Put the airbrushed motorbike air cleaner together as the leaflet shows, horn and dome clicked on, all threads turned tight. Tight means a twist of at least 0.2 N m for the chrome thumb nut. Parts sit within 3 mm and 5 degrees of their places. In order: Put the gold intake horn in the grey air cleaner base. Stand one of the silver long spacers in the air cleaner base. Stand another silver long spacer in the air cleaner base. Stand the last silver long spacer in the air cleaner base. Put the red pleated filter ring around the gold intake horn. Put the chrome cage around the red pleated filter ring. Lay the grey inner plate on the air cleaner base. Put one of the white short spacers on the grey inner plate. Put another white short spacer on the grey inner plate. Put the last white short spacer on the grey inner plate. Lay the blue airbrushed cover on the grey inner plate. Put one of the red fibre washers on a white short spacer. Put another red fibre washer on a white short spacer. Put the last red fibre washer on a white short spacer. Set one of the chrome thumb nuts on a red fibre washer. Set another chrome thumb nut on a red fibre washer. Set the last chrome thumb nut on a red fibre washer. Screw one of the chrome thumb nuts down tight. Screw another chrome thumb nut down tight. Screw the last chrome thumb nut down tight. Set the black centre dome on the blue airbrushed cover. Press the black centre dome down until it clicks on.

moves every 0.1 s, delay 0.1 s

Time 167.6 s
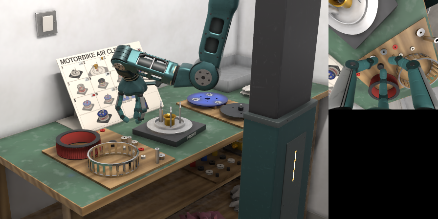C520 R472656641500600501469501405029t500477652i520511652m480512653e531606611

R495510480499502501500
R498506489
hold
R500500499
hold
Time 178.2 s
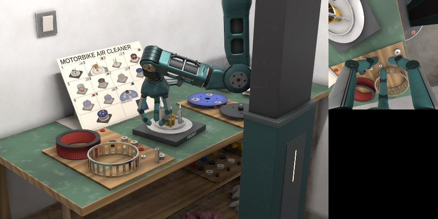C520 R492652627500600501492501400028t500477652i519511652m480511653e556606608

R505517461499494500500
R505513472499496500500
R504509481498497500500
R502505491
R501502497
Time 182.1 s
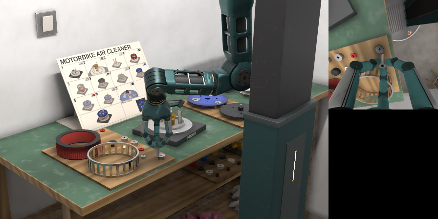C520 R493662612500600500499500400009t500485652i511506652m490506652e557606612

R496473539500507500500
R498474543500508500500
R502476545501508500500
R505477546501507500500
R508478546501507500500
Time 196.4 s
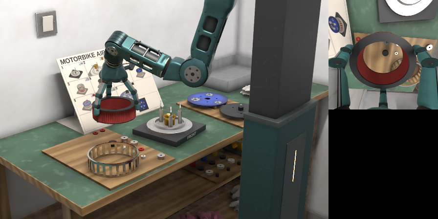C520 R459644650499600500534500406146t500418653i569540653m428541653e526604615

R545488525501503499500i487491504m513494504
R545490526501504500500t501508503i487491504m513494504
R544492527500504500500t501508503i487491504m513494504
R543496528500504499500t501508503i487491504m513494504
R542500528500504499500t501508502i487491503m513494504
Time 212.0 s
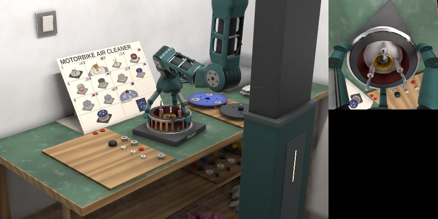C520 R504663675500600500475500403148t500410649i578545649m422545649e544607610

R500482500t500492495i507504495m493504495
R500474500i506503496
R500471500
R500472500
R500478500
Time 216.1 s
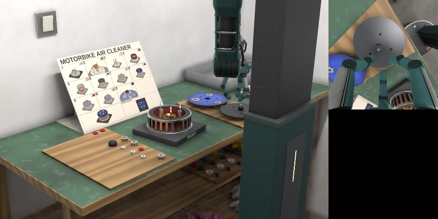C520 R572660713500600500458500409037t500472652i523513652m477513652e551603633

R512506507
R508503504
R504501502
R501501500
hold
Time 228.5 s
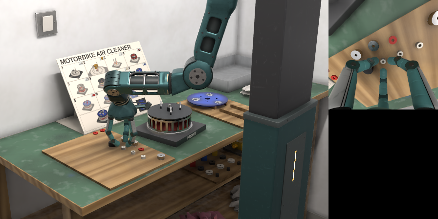C520 R465674634501600500480500402025t500479652i518510652m482510652e526604610

R499508500
hold
R500501500
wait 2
Rt500504500i496498500m503498500
hold
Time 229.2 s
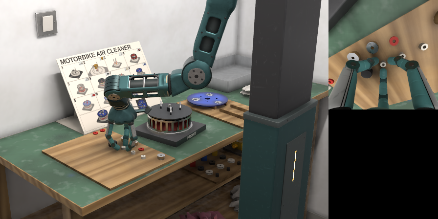C520 R464676634500600500480500402025t500479652i518510652m482510652e525604610

Rt500504500
Rt500504500i496498500m504498500
Rt500504500i496498500
Rt500504500i496498500m503498500
Rt500504500i496498500m504498500
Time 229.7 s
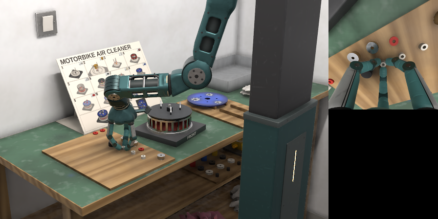C520 R464676634500600500480500402013t500485652i513507652m487508652e525604610

Rt500501500i499499500m501500500
Rt500503498i495497497m505497497
hold
R500500501t500505498i494496497m506496497
R500497501
R503491503501501500500
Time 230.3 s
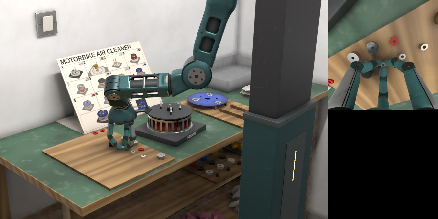C520 R464676634500600500480500402010t500487652i511507652m488507652e525604610

R507484506501502500500
R512476513500504500500
R518470521500506500500
R523467527500508500500
R528467531500509500500
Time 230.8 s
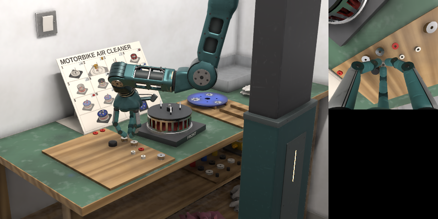C520 R470665640500600500474500404010t500487652i511507652m488507652e529605611

R531469532500510500500
R535472532500510500500
R538475531500510499500
R542478529500509499500
R542482526501509499500
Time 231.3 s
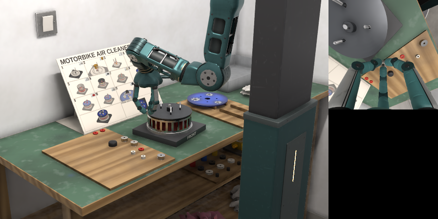C520 R488650656500600499457499410010t500487652i511507652m488507652e538606612

R538487522501508500500
R531492516501506500500
R522496510500504499500
R512498505500503499500
R505499502
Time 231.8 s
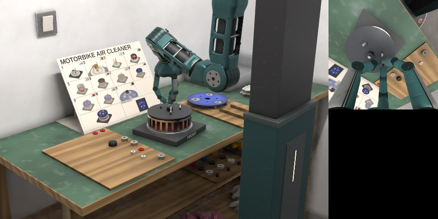C520 R504645665500600500447499415010t500487652i511507652m488507652e543607610

hold
hold
hold
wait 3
R501502500
R502505501
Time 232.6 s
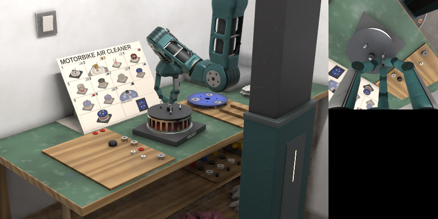C520 R505645665500600500447500415010t500487652i511507652m488507652e544607610

R502508500
R502509500
R501511500
R501513500
R500517500
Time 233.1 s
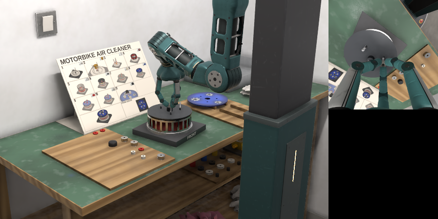C520 R505650665500600500447500415010t500487652i511507652m488507652e545607609

R500519500t500503498i496498498m504497498
R500516500i496498498
R500510500i496498498
Rt500503499
hold
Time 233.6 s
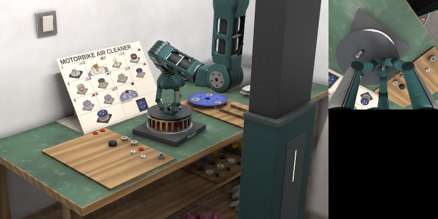C520 R506657665500600500447500415010t500487652i511507652m488507652e546607608

hold
Rt500502499i498499499m502498499
R500499500t500500499i499500500m501500500
Rt500499500i501501500m499501500
R499497500t500498500i502501500m498501500
R499493500t500498500i502501500m498501500
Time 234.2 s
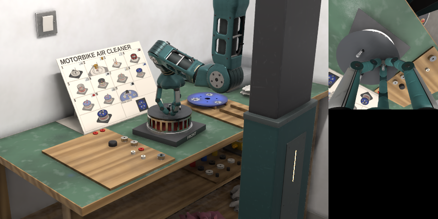C520 R506657665500600500447500415012t500486652i512507653m487508653e546607608

R498487499t500497500i503501500m497501500
R494482496500499500500t500495500i505503500m496502500
R487479491500498500500t500495500
R477484484500496500500
R470492476500495500500
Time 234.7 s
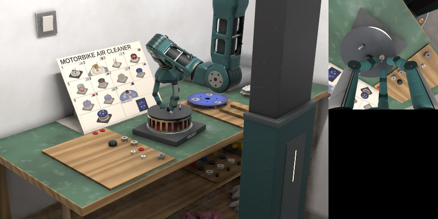C520 R503650664500600500448500415022t500480652i517510652m483510652e545607609

R465504469500494500500
R464514465500494500500
R466521463499493500500
R469524461499493500500
R473527460499494500500
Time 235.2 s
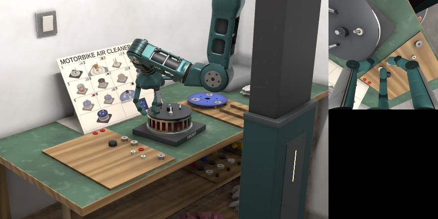C520 R488651650500600501456501410025t500479652i518511652m482510652e540607610

R476528460500494501500
R481528463499494501500
R486525468499495501500
R490518477499496500500
R494511485
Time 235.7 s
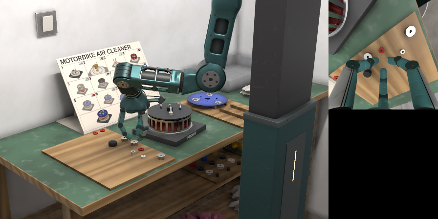C520 R475666629500600501467501406025t500479652i518511652m482510652e535606609

R497506493
hold
R500500500500499501500
hold
R501499500500500500500
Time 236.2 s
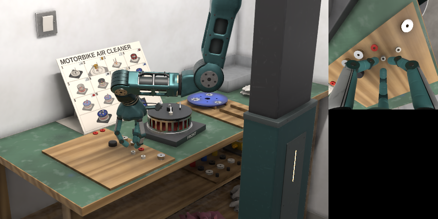C520 R473669625500600500469500405025t500479652i518511652m482510652e533606608

R500500501
hold
R500500500
hold
hold
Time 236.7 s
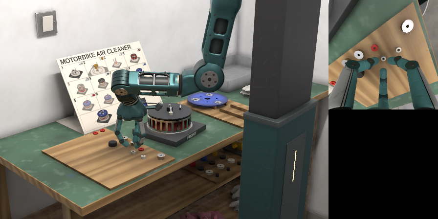C520 R473669625500600500469500405025t500479652i518511652m482510652e533606608

R500504500
R501509500
R501514500
R500517500
R500514500
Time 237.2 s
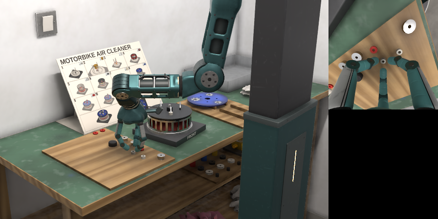C520 R473673625500600500469500405025t500479652i518511652m482510652e533606608

R500508500
R500503500
hold
R500501500
Rm499501500
Rt500502500i498499500m502499500
Rt500504500i496498500m504498500
hold
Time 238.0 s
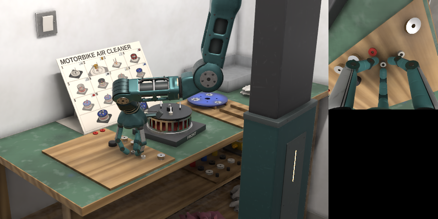C520 R473676625500600500469500405025t500479652i518510652m482510652e532606608

Rt500504500i496498500m504498500
Rt500504500i496498500m504498500
Rt500504500i496498500m504498500
Rt500504500i496498500m504498500
Rt500499500i499500500m501500500
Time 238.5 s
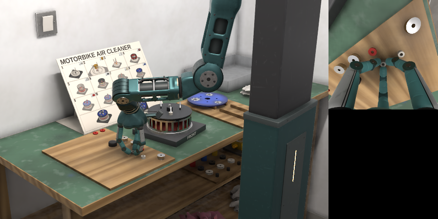C520 R473676625500600500469500405013t500485652i513508652m487507652e532606608

Rt500503498i496498497m504497497
Rt500504498i495497497m506497497
hold
R500498500
R500495501
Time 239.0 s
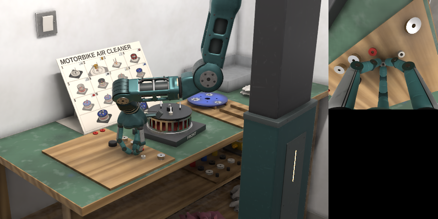C520 R473676625500600500469500405011t500486652i512507652m489507652e532606608

R500488507500501500500
R501482514500503500500
R502475524500505500500
R504471533500507500500
R506470540500509500500
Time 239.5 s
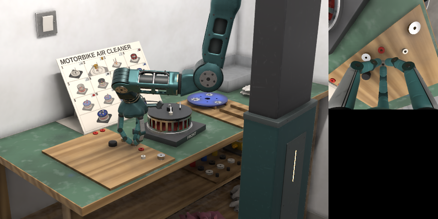C520 R474668632500600500464500407010t500486652i512507652m489507652e533606609

R508471543500510500500
R511472544501510500500
R515474545501510500500
R519476544501510499500
R523478543500510499500
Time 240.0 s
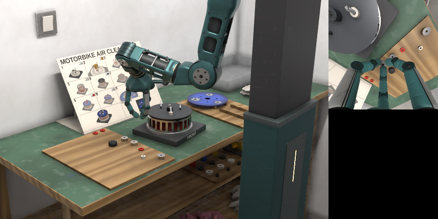C520 R480654654499600500449500414010t500486652i512507652m489507652e531605614

R526482542500510500500
R528486542501510500500
R525490539501509499500
R519493535501507499500
R513498525500505500500
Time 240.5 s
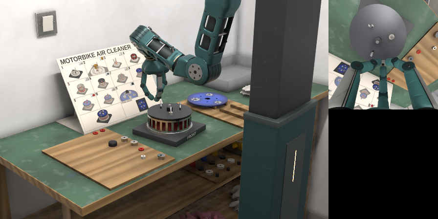C520 R493646675500600500435500424010t500486652i512507652m489507652e530605620

R508500517500504500500
R503500508
hold
R500500500
hold
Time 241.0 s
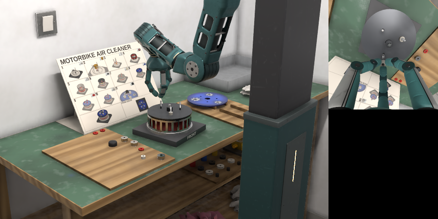C520 R495645682500600499431500427010t500486652i512507652m489507652e529604624

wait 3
R501502499t500504498i496497498m504496497
R502504499i497497498m504496497
R502507499i497496498m504496497
R501510499i496496498m504496498
R501512499i496496498m504496498
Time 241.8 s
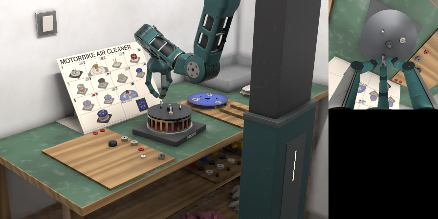C520 R496647681500600500431500427010t500486652i512507652m489507652e530604624

R500513500i496496498m504496498
R500516500t500504498i497496498m504496497
R500518500i497496498m504496497
R500516500i497496498m504496498
R500510500i497496498m504496498
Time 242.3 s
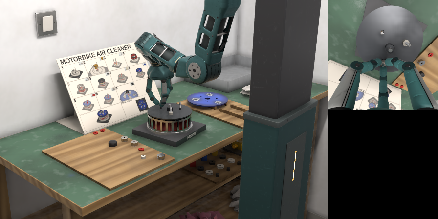C520 R496654681500600500431500427010t500486652i512507652m489507652e531604623

Ri497496498m504496498
R500501500i497496498m504496498
Ri497496498m504496498
Ri497496499m504496498
Rt500503499i497497499m503497499
R500500500t500501500i499499500m501499500
R500499500t500499500i501500500m499500500
R500499500t500499500i501501500m499501500
R500497500t500498499i502501499m498501499
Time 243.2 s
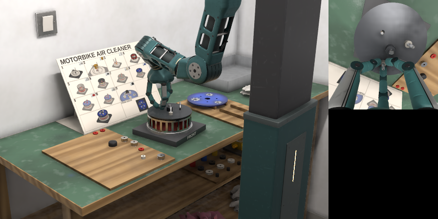C520 R496657681500600500431500427012t500485652i512507653m488507653e531604623

R500492500t500498500i502501500m498501500
R499487498t500495500i504503500m495503500
R497481492501498500500
R494479484500497500500i503502500
R489483473500495500500i502501500m498501500
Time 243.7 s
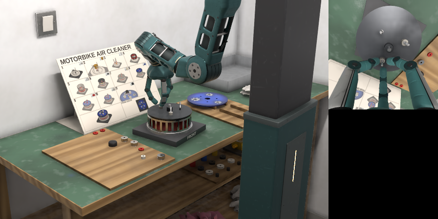C520 R496652680500600500432500427021t500480652i516509652m484509652e531604622

R483489463500493500500t500499500
R479499455500492500500
R478508452499492500500
R480516449499491500500
R484519448499491500500
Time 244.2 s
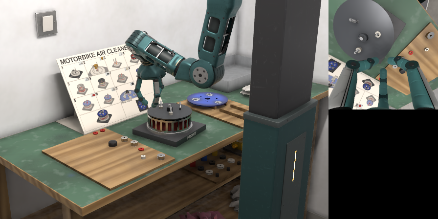C520 R487648661500600501441501419025t500479652i518510652m482510652e533606615

R488522448499491500500
R491524448499491500500
R495526448499491500500
R498526449499491501500
R501524454499492501500
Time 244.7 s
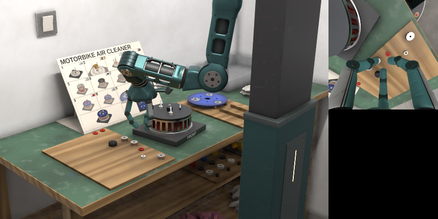C520 R481659634501600501455501411025t500479652i518510652m482510652e538606609

R503521461499493500500
R503516472499495500500
R502510483499497500500
R501505492499498500500
R500502497
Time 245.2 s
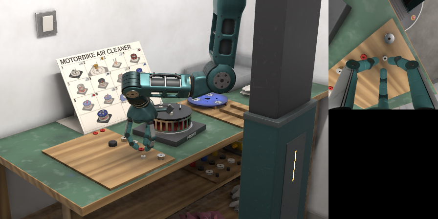C520 R482669617500600501465501406025t500479652i518510652m482510652e541607608

hold
hold
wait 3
R500504500
R500509501
R500515501
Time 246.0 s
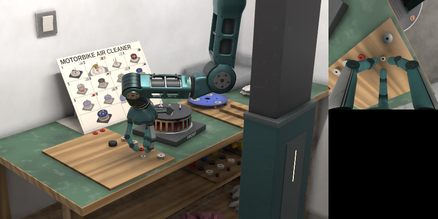C520 R482670616500600500466500406025t500479652i518510652m482510652e541607608

R500517501
R500513500
R500508500500500501500
hold
hold
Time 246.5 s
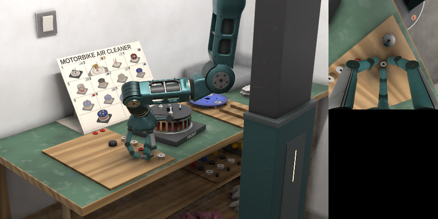C520 R482676616500600500466500406025t500479652i518510652m482510652e541607608

hold
Rt500502500i498499500m502499500
Rt500504500i496498500m504498500
hold
Rt500504500i496498500m504498500
Rt500504500i496498500m504498500
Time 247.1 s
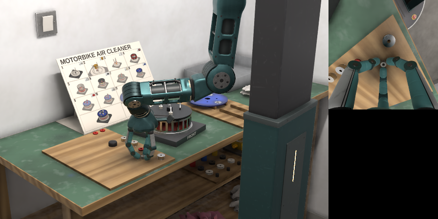C520 R482676616500600500466500406018t500483652i515509652m485509652e541607608

Rt500504500i496498500m504498500
Rt500504500i496498500m504498500
R500501500t500500499i499500500m501500500
Rt500503498i495497497m505497497
Rt500504498
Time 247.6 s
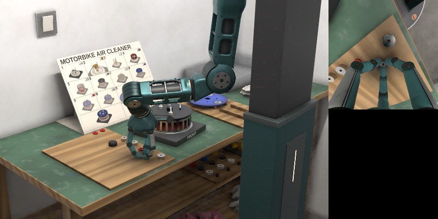C520 R482676616499600500466500406012t500485652i512507653m488507653e541607608

Ri495497497m505497497
R500498500
R500494502
R500487507500502500500
R500481515500503500500
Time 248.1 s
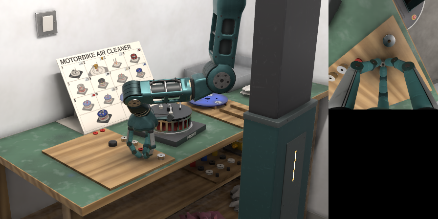C520 R482675617499600500466500406010t500486652i511507652m488507652e541607608

R501474525500505500500
R503470534500506500500
R506469542500508500500
R509470546501508499500
R513471547501509499500
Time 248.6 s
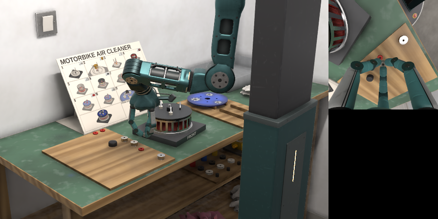C520 R484661633499600499456499410010t500486652i511507652m488507652e542607609

R516473546501509500500
R520474545501509500500
R523475545501509500500
R526479543501511500500
R528484541500513499500
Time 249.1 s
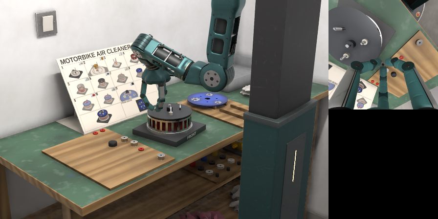C520 R494647656499600500442499418010t500486652i511507652m488507652e540607611

R531491538500515499500
R531497536501516499500
R529502530501516500500
R525503524501514500500
R519503517500511500500
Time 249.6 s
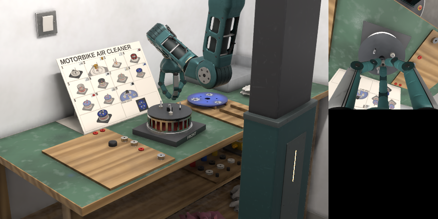C520 R509645674499600500422499437010t500486652i511507652m488507652e538606616

R512503511500507499500
R506502505
R502500501501501499500
hold
R499500500t500504498i496497498m504496498
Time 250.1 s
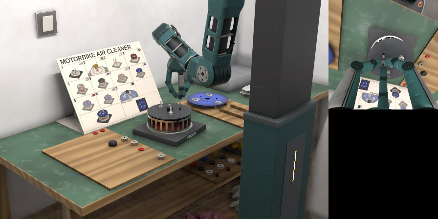C520 R514645678500600500417500444010t500486652i511507652m488507652e538606618

Ri497497498m504496498
Ri497497498m504496498
Ri496497498m504496498
Ri496496498m504496498
Ri496496498m504496498
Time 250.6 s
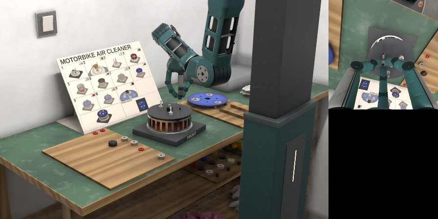C520 R513645678500600500417500444010t500486652i512507652m488507652e538606618

Ri496496498m504496497
Ri496496498m504496497
R501502499i496496498m504496498
R501504498i496496498m504496498
R501507498i496496498m504496498
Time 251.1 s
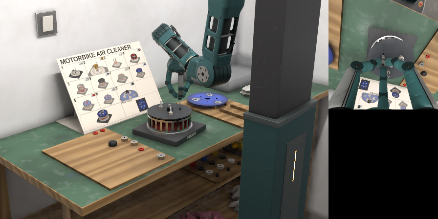C520 R514646678500600500417500444010t500486652i512507652m488507652e538606618

R501510498i496496498m504496498
R501512499i496496498m504496498
R501513500i496496497m504496497
R500516500i496496497m504496497
R500518500i496496497m504496497
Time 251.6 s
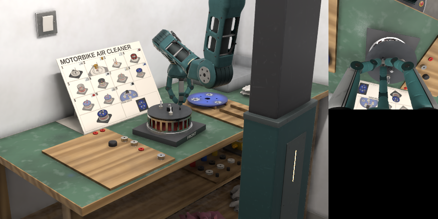C520 R514652677500600500417500444010t500486652i511507652m488507652e539606616

R500515500i497496498m504496498
R500510500i497496498m504496498
R500505500i497496498m504496498
Ri497496498m504496498
Ri497496498m503496498
